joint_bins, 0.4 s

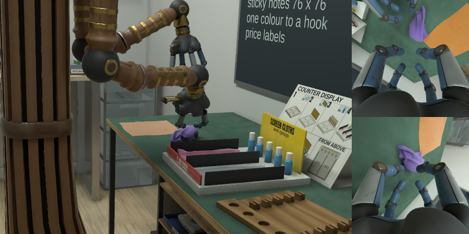R joints 5 -9 -28 95 34 -61 -22, 482 138 107, 20 67 -72, 76 36 54, 50, tips 0 -35 179, 35 0 179, 0 35 179, -34 0 179. L joints -2 -4 8 122 6 -107 -4, 530 263 254, 19 -7 -98, -98 1 -19, 49, tips 0 35 179, 35 0 179, 0 -34 179, -34 0 179. Torso joints 644. Base. Camera -238 -1598 548, 35 91 -23, 94 -35 4

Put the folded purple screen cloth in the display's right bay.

120 130 109 135 76 132 181 66 128 128 128 128 128 128 128 128 128 128 128 128 135 129 139 120 144 133 65 64 128 128 128 128 128 128 128 128 128 128 128 128 128 128 128 128
